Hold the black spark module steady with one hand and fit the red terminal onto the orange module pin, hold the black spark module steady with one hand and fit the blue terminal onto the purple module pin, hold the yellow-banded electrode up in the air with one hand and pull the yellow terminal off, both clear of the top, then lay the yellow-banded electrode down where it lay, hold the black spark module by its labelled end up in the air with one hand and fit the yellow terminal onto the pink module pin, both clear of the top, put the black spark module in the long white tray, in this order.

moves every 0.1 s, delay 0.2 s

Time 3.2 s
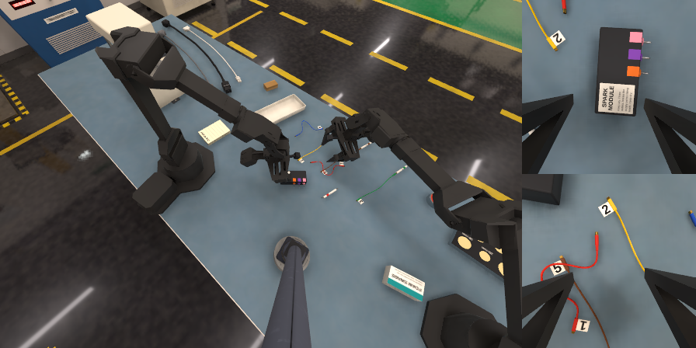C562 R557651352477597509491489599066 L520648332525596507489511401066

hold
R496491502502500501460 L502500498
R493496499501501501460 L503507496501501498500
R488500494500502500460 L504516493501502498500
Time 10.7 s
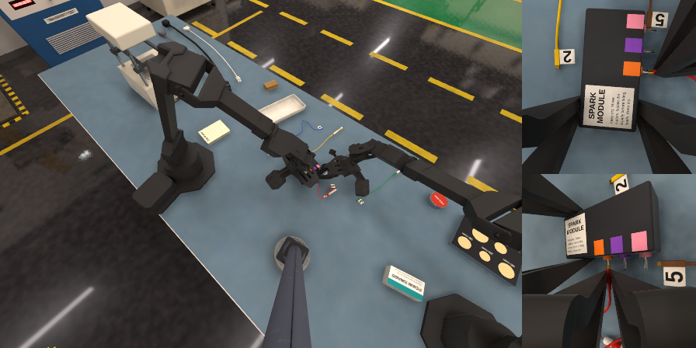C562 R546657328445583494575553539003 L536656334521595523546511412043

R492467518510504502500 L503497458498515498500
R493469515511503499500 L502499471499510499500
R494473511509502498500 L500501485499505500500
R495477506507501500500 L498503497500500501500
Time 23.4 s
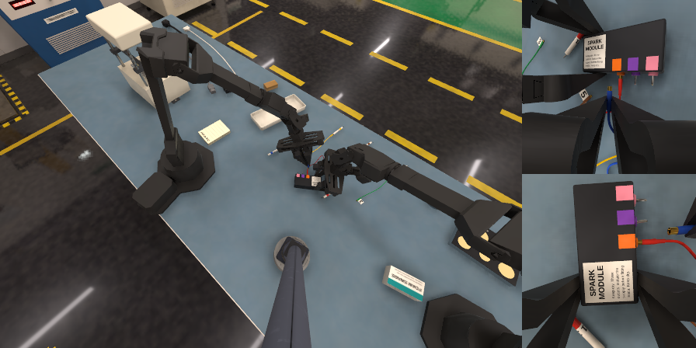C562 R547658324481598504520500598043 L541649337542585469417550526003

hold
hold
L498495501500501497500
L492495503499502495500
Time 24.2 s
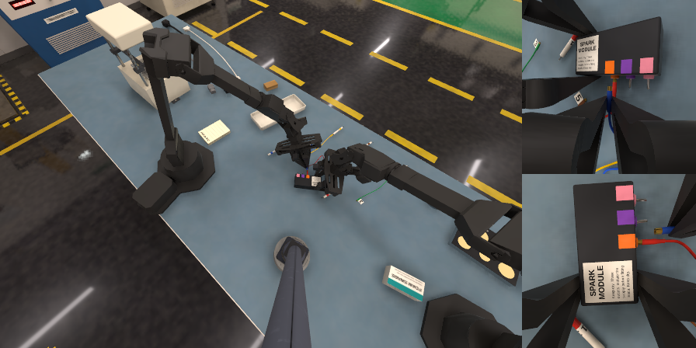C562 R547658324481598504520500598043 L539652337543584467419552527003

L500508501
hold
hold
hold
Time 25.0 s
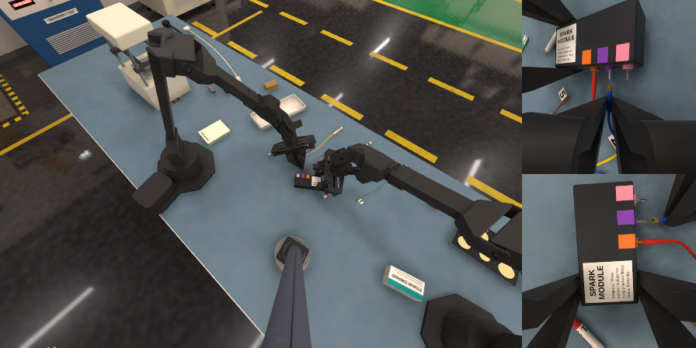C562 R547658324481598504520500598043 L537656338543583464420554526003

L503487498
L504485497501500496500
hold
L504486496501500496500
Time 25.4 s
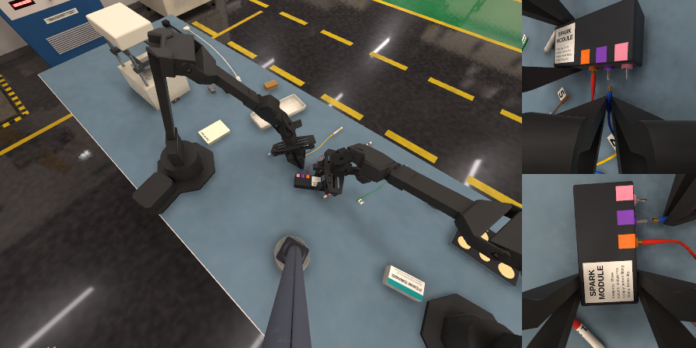C562 R547658324480598504520500598043 L537656338543583464420553526003

L503489497
L503489497
hold
hold
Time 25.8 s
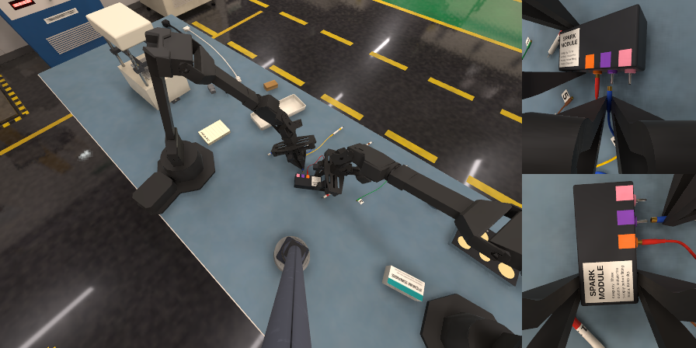C562 R547658324480598504520500598043 L537655337544583465420554526003

hold
L502495500499500498500
L501499500499500499500
L502497500499500498500
L502494500500499498500
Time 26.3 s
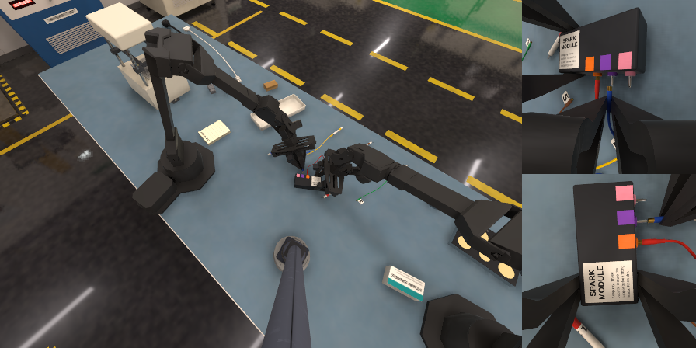C562 R547658324480598504520500598043 L537655337544582464420554526003

L502492500
L502492500500499498500
hold
hold
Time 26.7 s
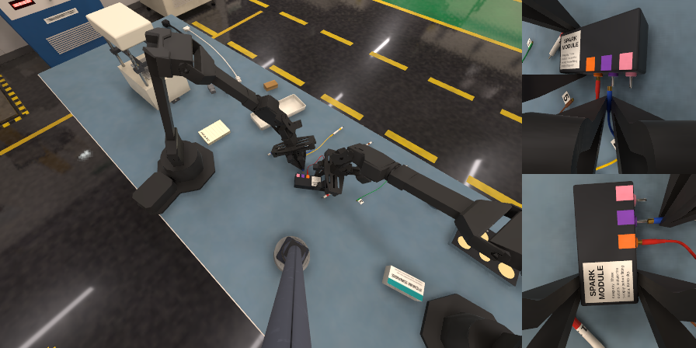C562 R547658324480598504520500598043 L537655337545582464420555525003

L503495502
L503498503500501498500
L503498504
L503499504
L501500503500499500500
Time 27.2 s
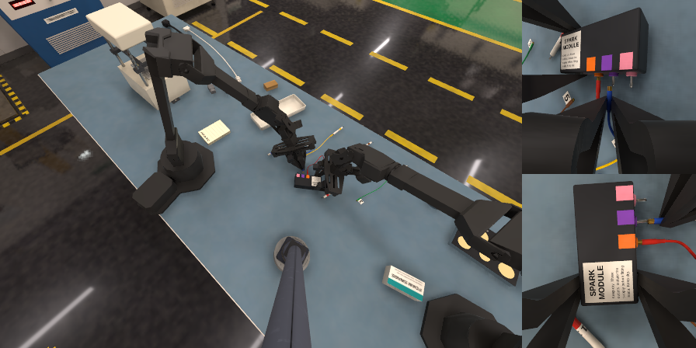C562 R547658324480598504520500598043 L537655337545582464421555526003

L500501501
L501499500500500499500
L501496499500500498500
L502492498
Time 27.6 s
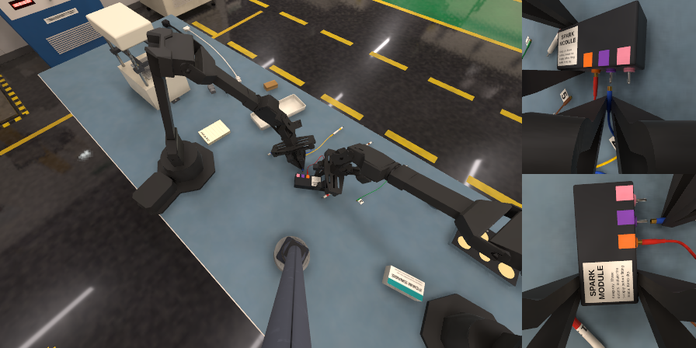C562 R547658324480598504520500598043 L537656337545582464420555525003

L502490497500499497500
L503489497
L503488498
hold
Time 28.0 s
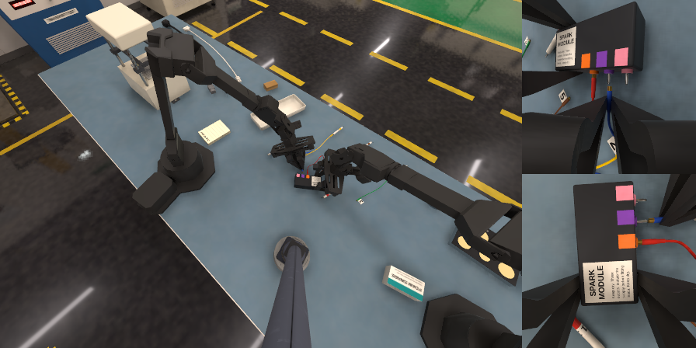C562 R547658324480598504520500598043 L537656337545582464420555525003

hold
L502490500501501496500
hold
L503489500501500496500
L503488499
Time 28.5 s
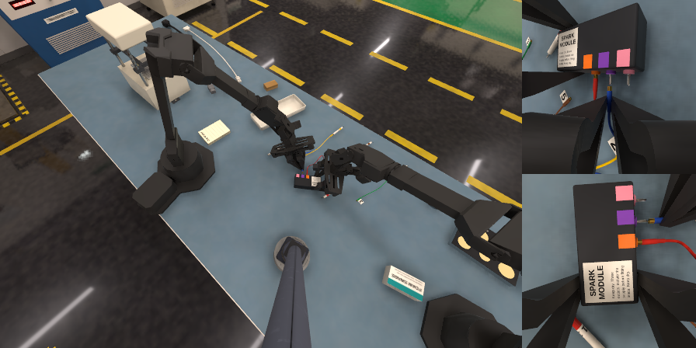C562 R547658324480598504520500598043 L537656337545581464421555525003

hold
L503489498
hold
hold
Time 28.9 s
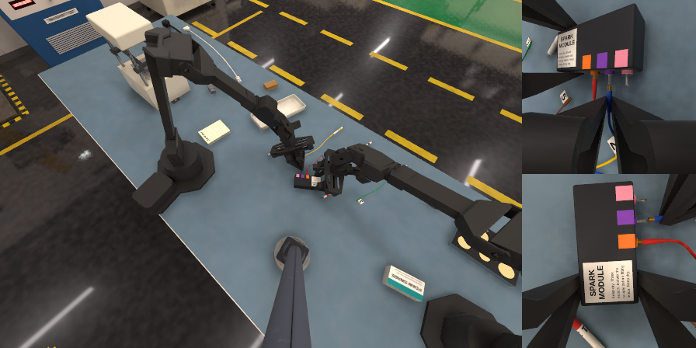C562 R547658324480598504520500598043 L537656337546581464421556525003

R504500504501502500500 L502491494
R508503507500504500500 L501491488499501497500
R515503514501507500500 L499491478499504497500
R523501521501511500500 L498490468499507498500
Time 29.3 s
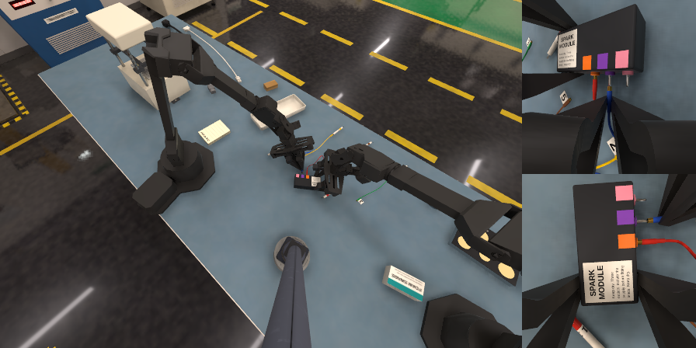C562 R547658324480598504520500598043 L537656337547581465421556525003

R530499528502514501500 L496490460499509497500
R537498534503517501500 L494490452498511496500
R540497537503519501500 L493490449496512491500
R542496538 L493490446495512489500
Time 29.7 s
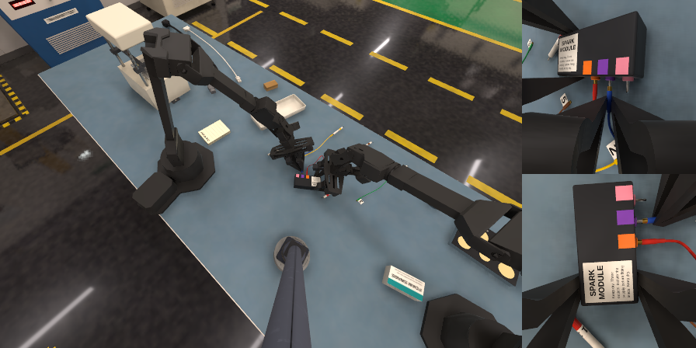C562 R547658324480598504520500598043 L536656335547581465421557524003

L492495446496512497500
R540497536 L492500453498510507500
R529500526502513500500 L496501467500508510500
R516504513500506500500 L500500483502508505500
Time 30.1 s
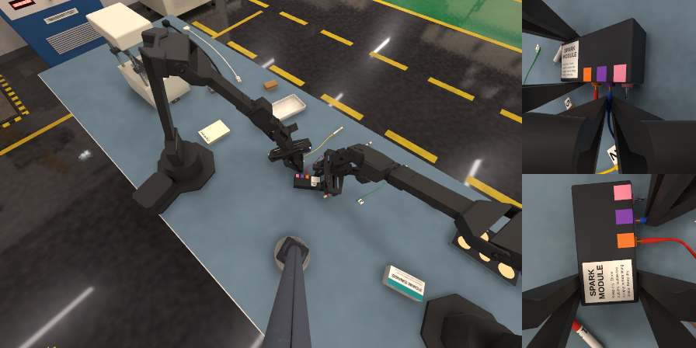C562 R546658324480598505520499598043 L536655334553577464425562522003

R505506501499501499500 L503499496503506501500
R497508493498497499500 L505499507502502499500
R499507495499498499500 L505498504
R502506499499500499500 L504497499501500498500
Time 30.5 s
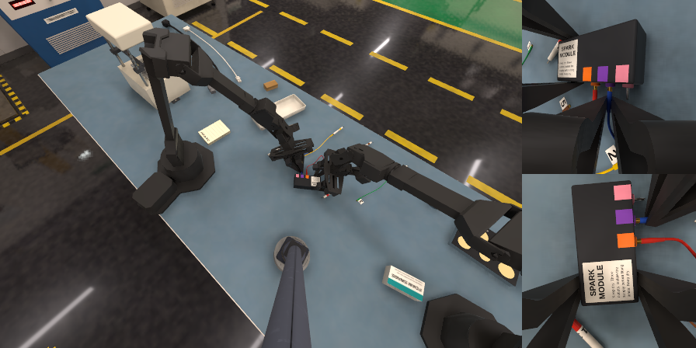C562 R547658324480598505520500598043 L536656334547581465421556524003

R503505500 L504497498501500498500
hold
hold
R502505500499500499513 L503497498500500499510
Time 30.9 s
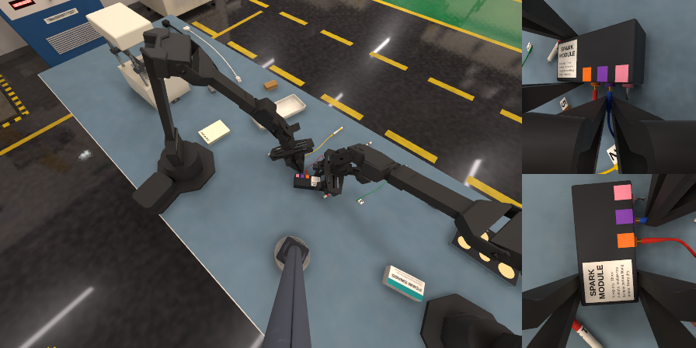C562 R547658325480598504521500598043 L536656334547581465421557525003

hold
R502505500
hold
hold
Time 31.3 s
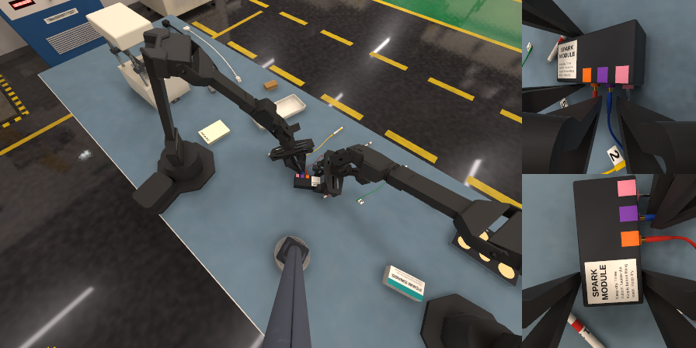C562 R547659324481598503521501598055 L536656334547581465421557525013

hold
hold
hold
hold
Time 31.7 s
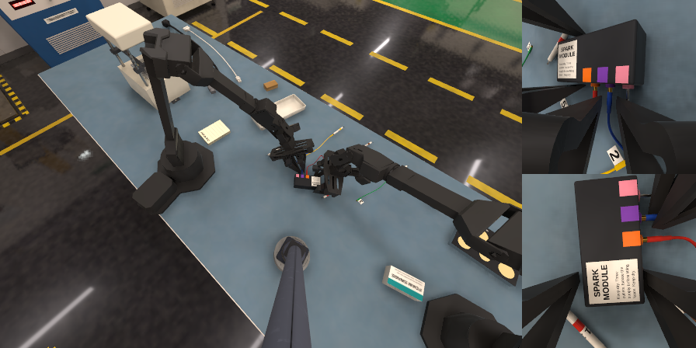C562 R547659324481598503521501598055 L536656334547581465421557525013

hold
hold
hold
R502477506503500501500 L497484504500500498508
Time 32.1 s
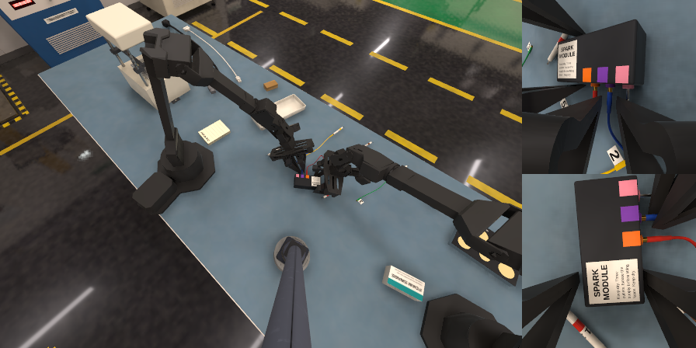C562 R547659324481598503521501598055 L536656334547581465421557525013

R503454508505497502500 L493473511502501498500
R508441510510483500500 L502468526507504499500
R511434513517466498500 L518470541513509501500
R512442516523451496500 L538477553518513503500
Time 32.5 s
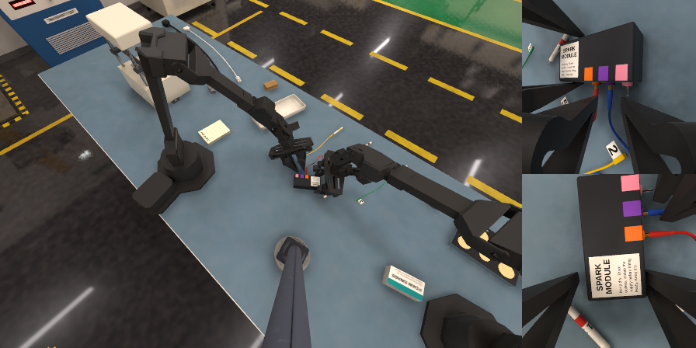C562 R547658323482598502520502598056 L535655334546581465421556525021

R512453517525443493500 L550484558522517504500
R513461517525441490500 L555490560523518506500
R514464518525440488500 L556490559523519506500
R514464517524441486500 L556489560522519507500
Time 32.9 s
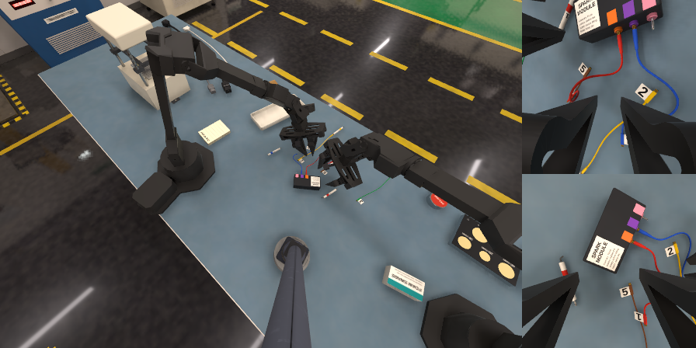C562 R551645327484598512462483591056 L545648350538589475423546545021

R513463516523441484500 L555487560521520507500
R513463515523441482500 L553487557520519508500
R513463514522441480500 L550488553518517508500
R513463514521442478500 L543493544514513507500
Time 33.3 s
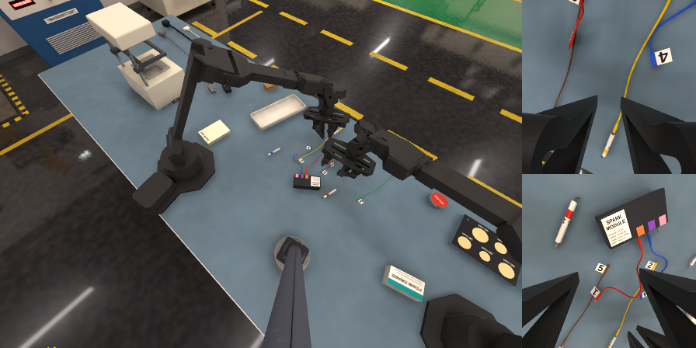C562 R555640331488597523414478547056 L560647366527595487431528567021

R513464513521443476500 L535499536510509505500
R513465513520443475500 L525505526506505502500
R513465512520443473500 L516506518
R513465512519444471500 L509503511
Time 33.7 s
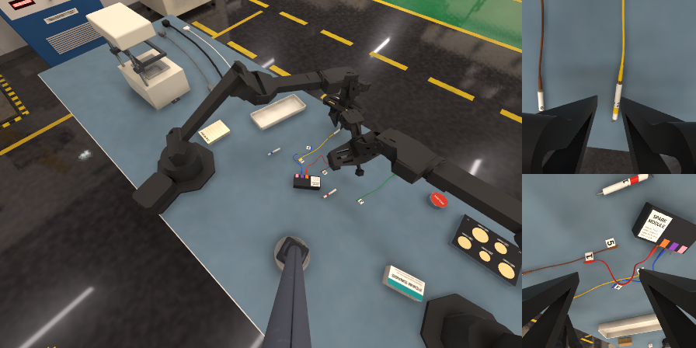C562 R559635334492593535403501477056 L575647380516599499442510581021

R514465512518446469500
R514466511517448468500 L504492504
R513467510516451469500
R512468509515456471500
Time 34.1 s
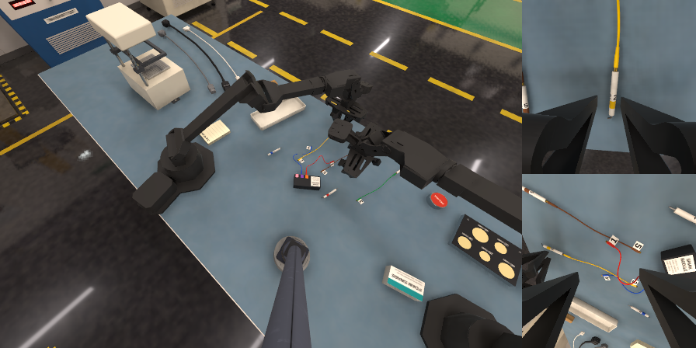C562 R564629338497588548452541422056 L578652384515599501444508582021

R511469508513463474500
R510471506511471479500
R508474505509478483500
R506476504507486490500
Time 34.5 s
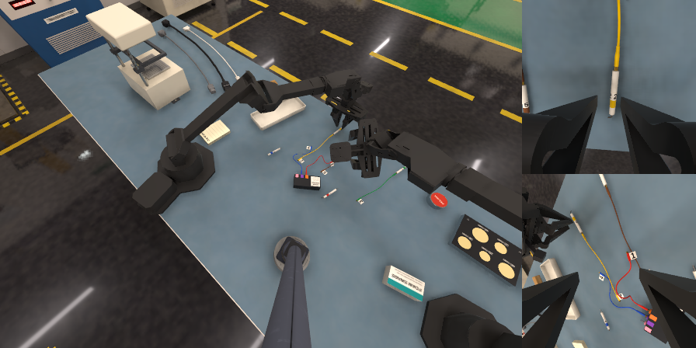C562 R567625340499582557512556418056 L578651384515599501444508582021

R504479503506493496500
hold
hold
L503497503
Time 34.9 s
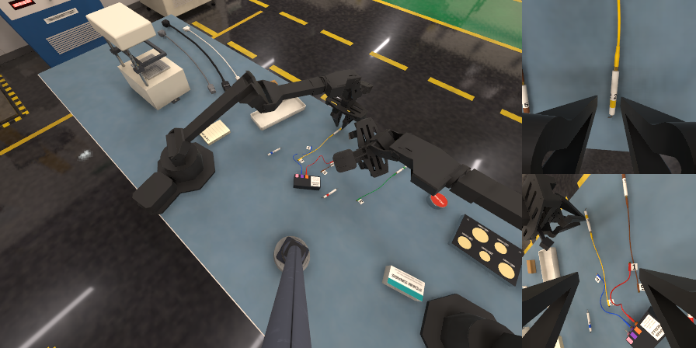C562 R569624341501580560532556424056 L578651384515599501444508582021

L504503504
L503510504500501498500
L501514504500501499500
L500513503
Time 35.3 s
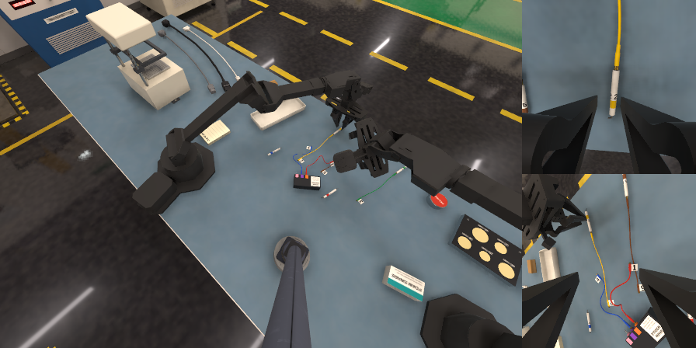C562 R569624341501580560532557424056 L579653384515599501444508582021

L501510503
L502504502500500499500
hold
hold
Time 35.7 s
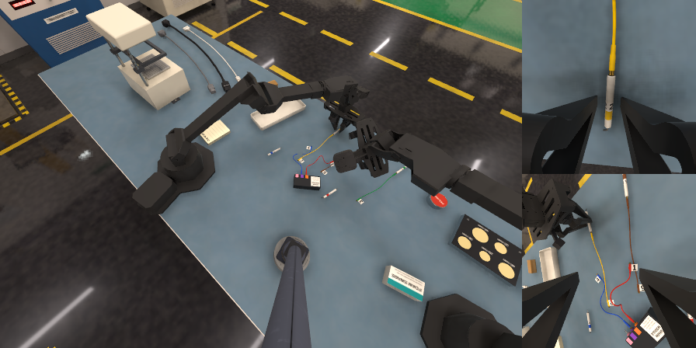C562 R569624341501580560532557424056 L578657385515599501444508583022

L502502501500500499478
hold
hold
hold
hold
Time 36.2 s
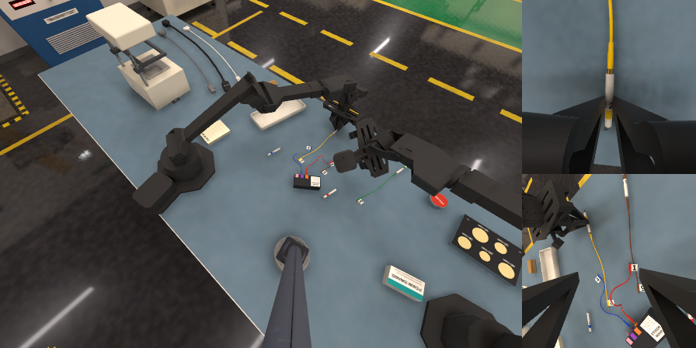C562 R569624341501580560532557424056 L578658386515599501444508582006

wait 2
R498494506505498501464 L503476499501500497500
R495505509506496499500 L503452499500500493500
R494508509506496499500 L504436484491503487500
L507424465481507480500
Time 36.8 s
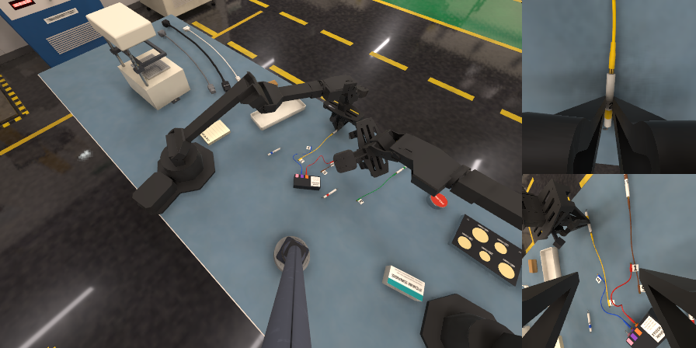C562 R569623341500579561533558425056 L578658386515599501444508582005

L510429445470510474500
L511441433464511472500
L511450432464511472500
L511453439468509474500
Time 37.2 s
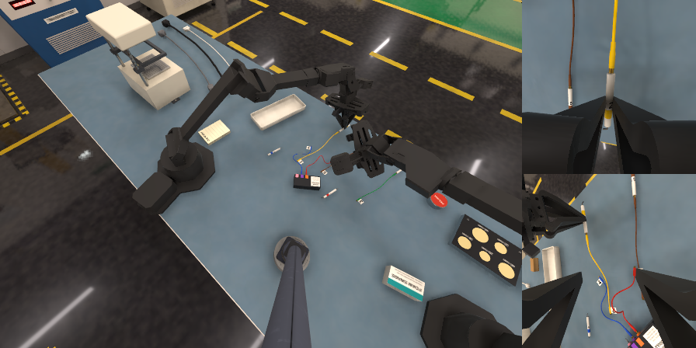C562 R568627343500577564536560428045 L579644374529593477454535582005

L510456452475506478500
L508460465481503483500
L506466477488502488500
L504470487494501491500
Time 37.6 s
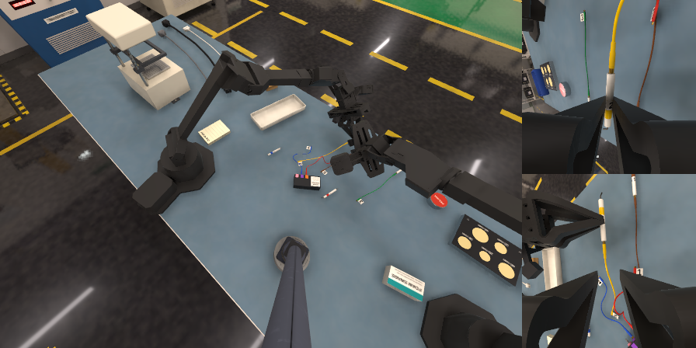C562 R568627343500577564536560428020 L581637355544571444474569567005

R498496500
hold
hold
hold
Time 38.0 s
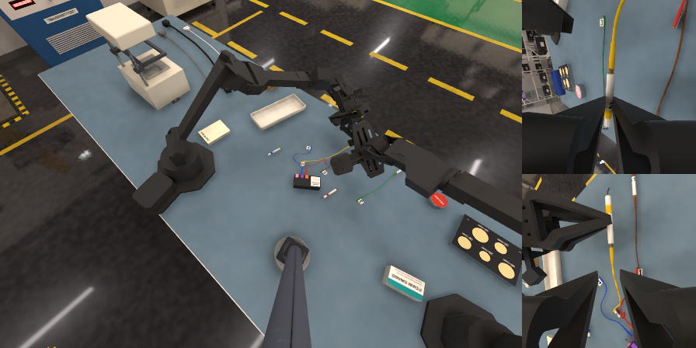C562 R568627343500577564536560428020 L582635351546564438478576562005

hold
hold
hold
hold
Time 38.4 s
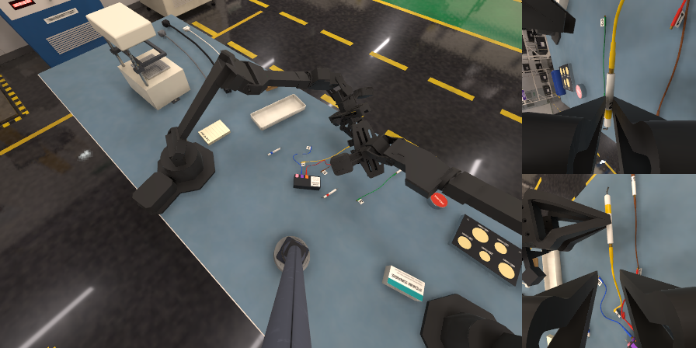C562 R568627343500577564536560428020 L582635351546564438478576561005

hold
hold
hold
hold
